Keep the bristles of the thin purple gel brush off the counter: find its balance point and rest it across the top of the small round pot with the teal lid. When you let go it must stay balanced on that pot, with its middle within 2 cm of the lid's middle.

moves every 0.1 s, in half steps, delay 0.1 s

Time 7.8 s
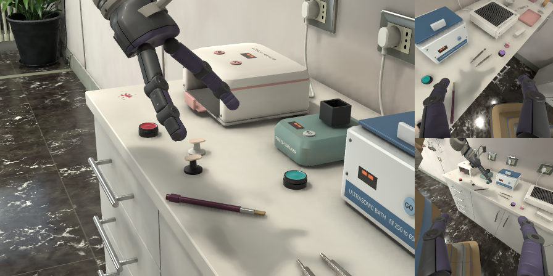C523 R439534327546550573584501446126t500426646i500574647e403522228 L498561408558573465460488409126t500575646i500426647e428506478

R497498499 L497496499
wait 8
L496500502t500499500i500501500
L496510518503500501500t500488500i500512500
L497524538505498502500i500512500
L495540552506496504500t500489500i500511500
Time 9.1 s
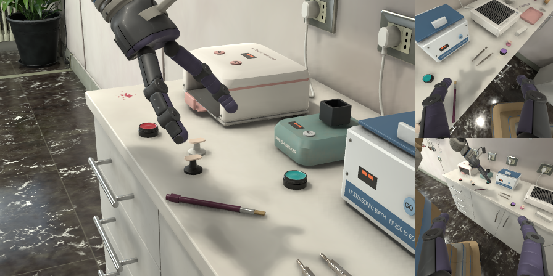C523 R439534327546550573584501446126t500426646i500574647e403522228 L498563410558574465460489409125t500571646i500430647e426505479

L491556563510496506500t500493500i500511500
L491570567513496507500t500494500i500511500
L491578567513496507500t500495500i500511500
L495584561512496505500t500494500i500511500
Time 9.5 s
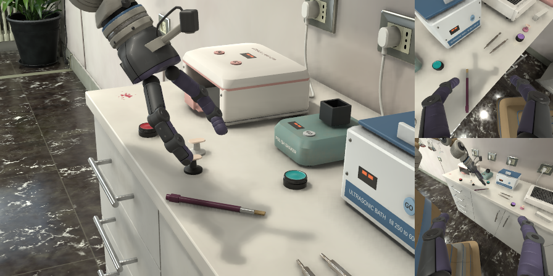C523 R439534327546550573584501446126t500426646i500574647e403522228 L497577425555579473463494407094t500557646i500447647e420503479

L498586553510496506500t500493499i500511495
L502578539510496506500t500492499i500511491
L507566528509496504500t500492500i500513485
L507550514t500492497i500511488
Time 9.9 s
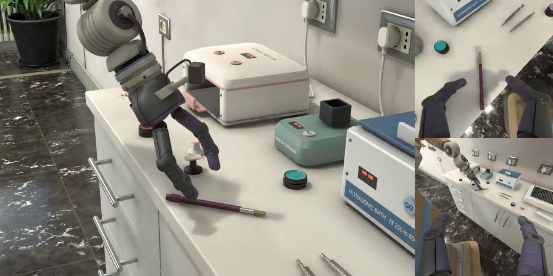C523 R439534327546550573584501446126t500426646i500574647e403522228 L497594435552583479465499406073t500550646i500460643e423507480

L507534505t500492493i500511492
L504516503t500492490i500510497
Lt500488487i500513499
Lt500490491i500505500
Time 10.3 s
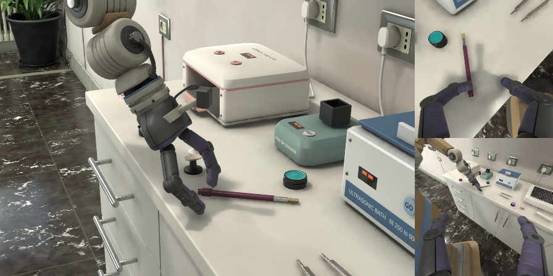C523 R439534327546550573584501446126t500426646i500574647e402522228 L499603438551584482466500406046t500537637i500475631e427511480

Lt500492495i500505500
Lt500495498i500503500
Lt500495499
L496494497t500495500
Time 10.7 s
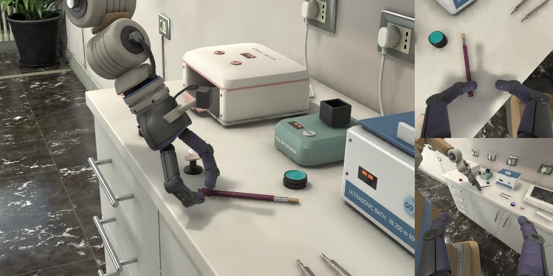C523 R439534327546550573584501446126t500426646i500574647e402522228 L499603438552584482466500406028t500527630i500482630e427511480

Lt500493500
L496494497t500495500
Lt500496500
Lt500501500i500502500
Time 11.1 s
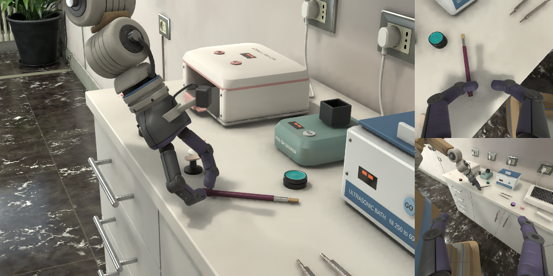C523 R439534327546550573584501446126t500426646i500574647e402522228 L499602437552584482466500406020t500520630i500483630e427511480

Lt500497498i500508497
L503494501500498500500t500501500i500498500
L515486508500492500500t500500501
L530482514500488500500t500501501
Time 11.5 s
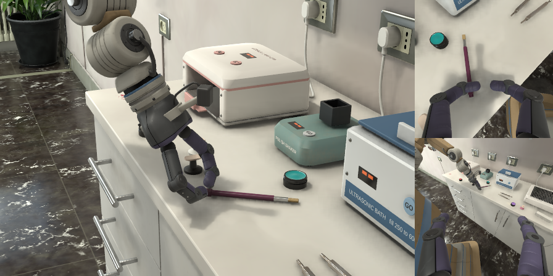C523 R439534327546550573584501446126t500426646i500574647e403522228 L500602438552584482468500405017t500519629i500485629e427511480

L542486521499484498500
L544492520499482498500
L533502512502488499500
L521508505502494499500
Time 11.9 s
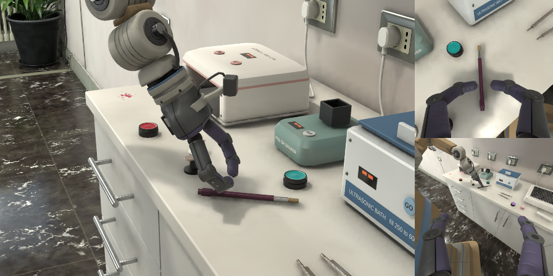C523 R439534327546550573584501446126t500426646i500574647e403522228 L509600442554583488479499402021t500519630i500481630e431514479

L508504503
hold
hold
hold
L497498499
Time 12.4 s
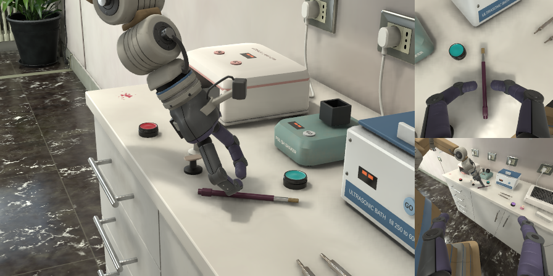C523 R439534327546550573584501446126t500426646i500574647e402522228 L511602443554583489480500402021t500519630i500481630e433517479

L499502498
L501506497
L504506498500498500500
L504506498
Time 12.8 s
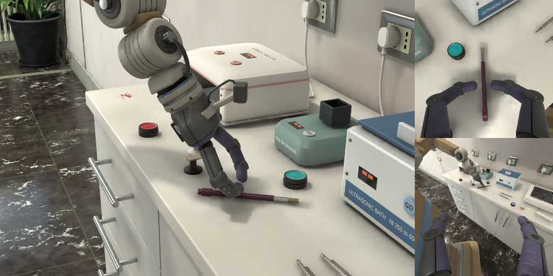C523 R439534327546550573584501446126t500426646i500574647e402522228 L512603442554583489480500402021t500519630i500481630e433517478

L501506497
L497508499
L497506499
L497506499
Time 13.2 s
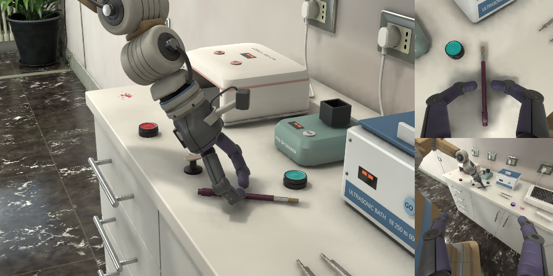C523 R439534327546550573584501446126t500426646i500574647e402522228 L512605442554583489481500402021t500519630i500481630e434519478

L497506499
L497506499
L497506499
L497496499
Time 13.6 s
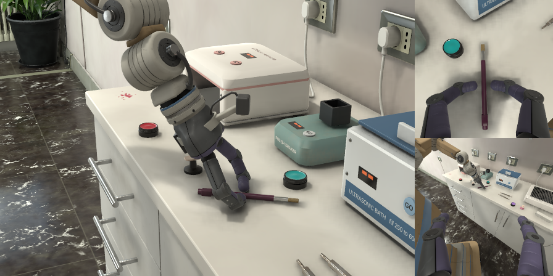C523 R439534327546550573584501446126t500426646i500574647e402522228 L513607442554583489481500402021t500519629i500481630e435520478

hold
hold
hold
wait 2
Lt500496500i500502500
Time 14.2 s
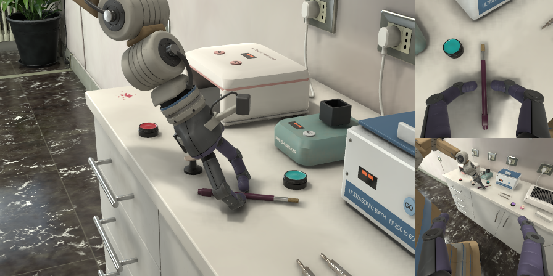C523 R439534327546550573584501446126t500426646i500574647e402522228 L513607442554583489481500402022t500519630i500481630e435520478

Lt500494500i500505500
L497498499
Lt500496500i500505500
Li500505500
Lt500498500
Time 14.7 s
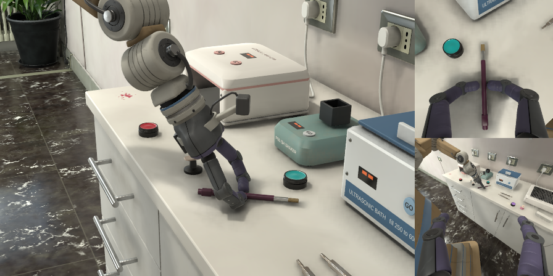C523 R439534327546550573584501446126t500426646i500574647e402522228 L512607442554583489481500402011t500513630i500486630e435520478

Lt500497500i500505500
Lt500497500i500505500
Lt500501500i500501500
Lt500497497i500507495
Lt500492494i500514490
Lt500491494
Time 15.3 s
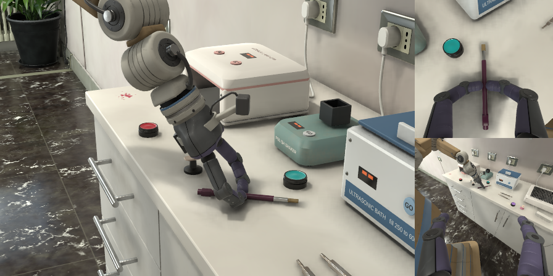C523 R439534327546550573584501446126t500426646i500574647e403522228 L512607442554583489481500402004t500511629i500491630e435520478

Lt500495497i500508495
L497492499t500496498i500507496
L497484499
L497472499
L497462499t500495498i500508496
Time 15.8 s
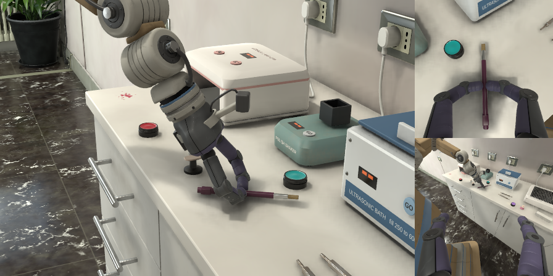C523 R439534327546550573584501446126t500426646i500574647e402522228 L512605442554583489481500402004t500511629i500491630e435519478

L497456499
L497460499
L498470501
L499480498
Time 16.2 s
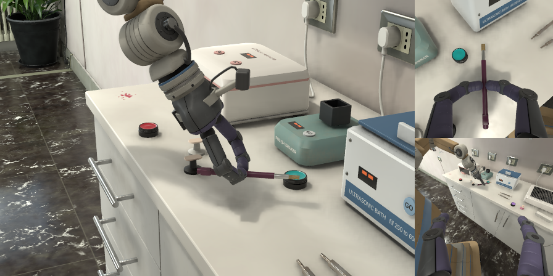C523 R439534327546550573584501446126t500426646i500574647e402522228 L512597442554583489481500402003t500511630i500491630e433516479

L497488499
hold
hold
L513488507499494498500t500494497i500509495
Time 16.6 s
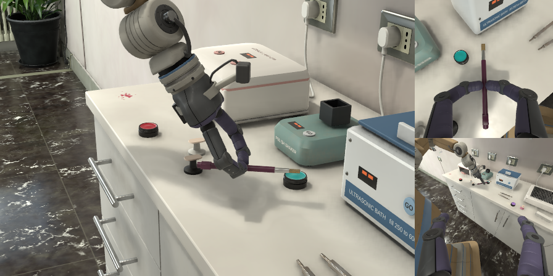C523 R439534327546550573584501446126t500426646i500574647e402522228 L512596442554583489481500402003t500511630i500491630e432515479

L527482518499486498500
L542486526502480499500
L553492534502476499500
L553506534500476500500t500494496i500510494
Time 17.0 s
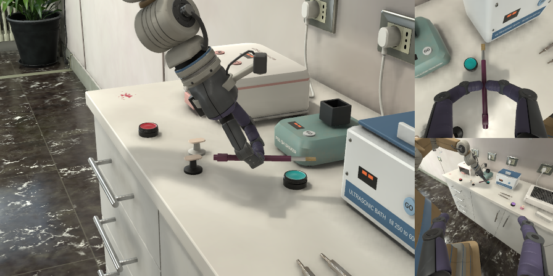C523 R439534327546550573584501446126t500426646i500574647e402522228 L520594447556583495492500400003t500511630i500491631e435518478

L543518528500480500500t500493495i500512493
L526522516502488499500t500491494i500514491
L513520509t500490494i500516490
L504510504t500491494i500515491
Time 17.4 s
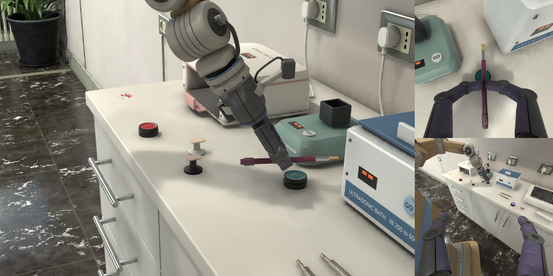C523 R439534327546550573584501446126t500426646i500574647e402522228 L529598453555583502504500400003t500511630i500491630e442526475

L498500501t500495497i500509495
hold
hold
hold
L502500499
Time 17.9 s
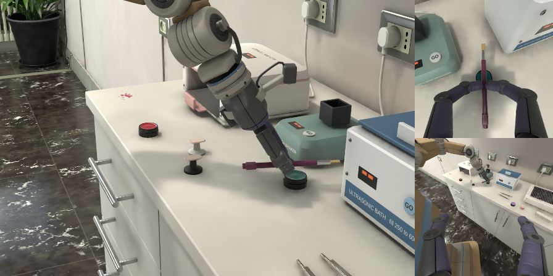C523 R439534327546550573584501446126t500426646i500574647e402522228 L529599453556583502504500400003t500511630i500491631e442526474

L506502499
L506502499500498500500
L507500501
L506500499
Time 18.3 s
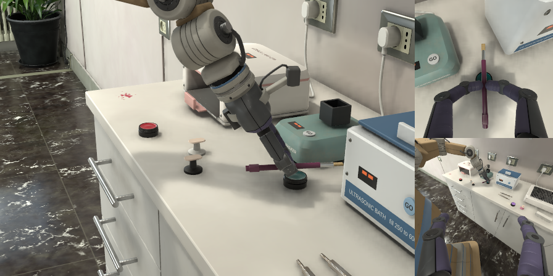C523 R439534327546550573584501446126t500426646i500574647e402522228 L530600453555583502504500400003t500511630i500491631e443528474

L506502499
L504502500
L502504499
L497504499
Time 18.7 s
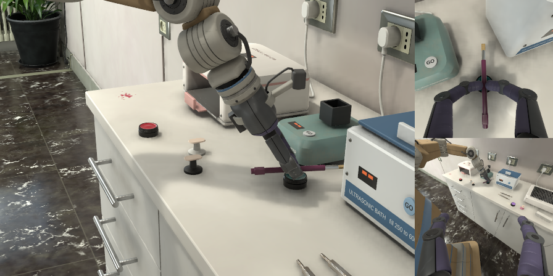C523 R439534327546550573584501446126t500426646i500574647e402522228 L532602453555583503505500400003t500511630i500491631e445529473

L497502499
L497502499
L497502499
L497496499i500510494
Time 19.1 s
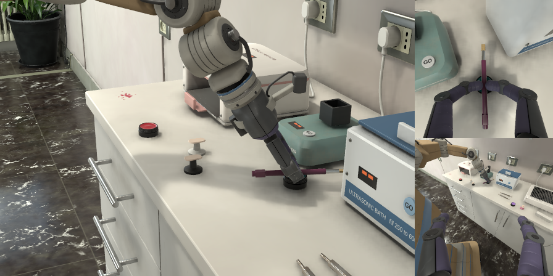C523 R439534327546550573584501446126t500426646i500574647e402522228 L533603453556583503505500400003t500511630i500491631e445530473

Lt500493496i500511493
hold
hold
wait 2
Lt500494496i500510494
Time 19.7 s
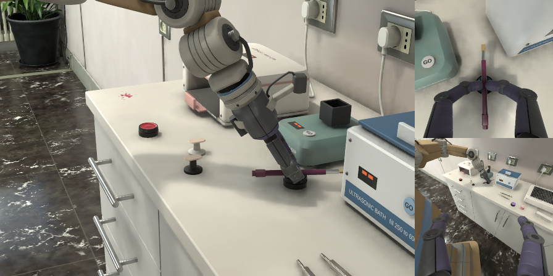C523 R439534327546550573584501446126t500426646i500574647e402522228 L533603453555583503505500400003t500511630i500491631e445530473

Lt500497498i500505497
Lt500501500i500499500
L496494497t500503500i500497500
Lt500505500i500495500
L497496499t500507500i500493500
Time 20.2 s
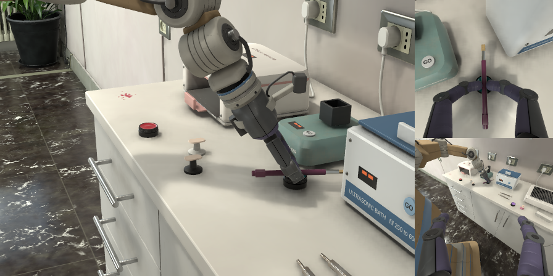C523 R439534327546550573584501446126t500426646i500574647e402522228 L533603453555583503505500400007t500513630i500489631e445530473

Lt500504500
hold
hold
L497494499
L497490499
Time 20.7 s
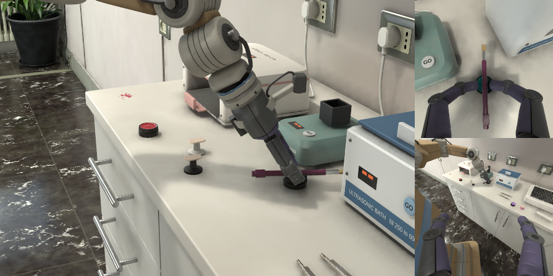C523 R439534327546550573584501446126t500426646i500574647e402522228 L533603453555583503505500400018t500518630i500483631e445530473

L496482500
L495474498t500502500i500498500
L490462498t500514500i500487500
L486450498i500487500
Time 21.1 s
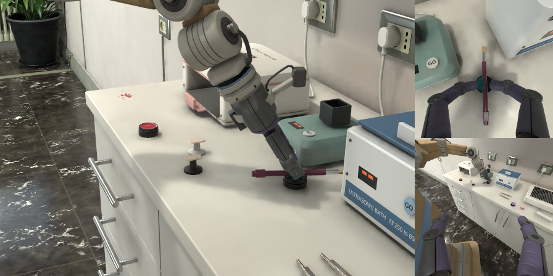C523 R439534327546550573584501446126t500426646i500574647e402522228 L532600453556583503505500400019t500518630i500482631e444529473

L475440495
L465432493
L458436492
L455442491
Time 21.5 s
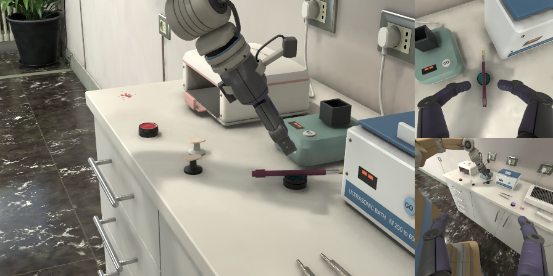C523 R439534327546550573584501446126t500426646i500574647e402522228 L528588452556583503505500400045t500531630i500470631e441523475

L461456493i500499500
L468470494
L480484497
L492492497
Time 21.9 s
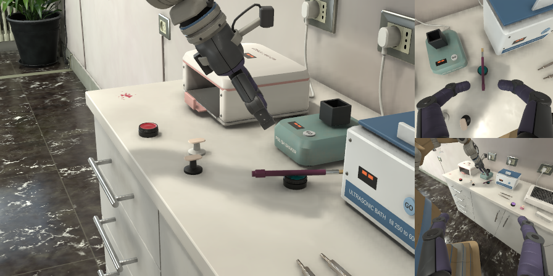C523 R439534327546550573584501446126t500426646i500574647e402522228 L520579451556583503505500400046t500532630i500469631e436518477

hold
hold
hold
hold
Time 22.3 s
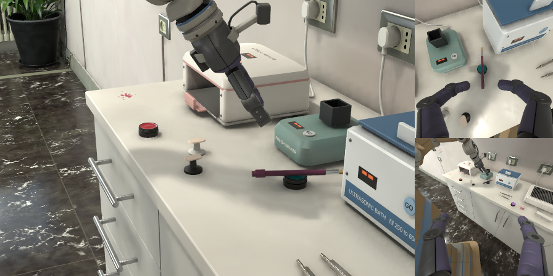C523 R439534327546550573584501446126t500426646i500574647e403522228 L519578451555583503505500400046t500532630i500469631e435518478

hold
hold
hold
hold
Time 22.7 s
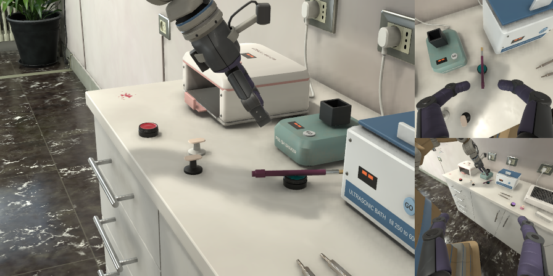C523 R439534327546550573584501446126t500426646i500574647e402522228 L519578451555583503505500400046t500532630i500469631e435518478

hold
hold
hold
hold
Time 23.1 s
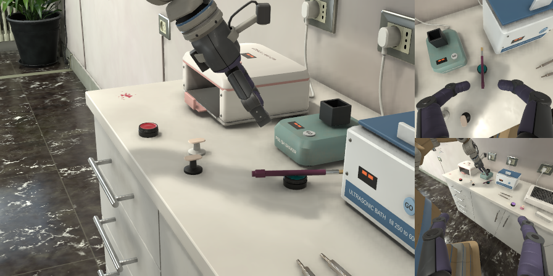C523 R439534327546550573584501446126t500426646i500574647e402522228 L519578451555583503505500400046t500532630i500469631e435518478

done
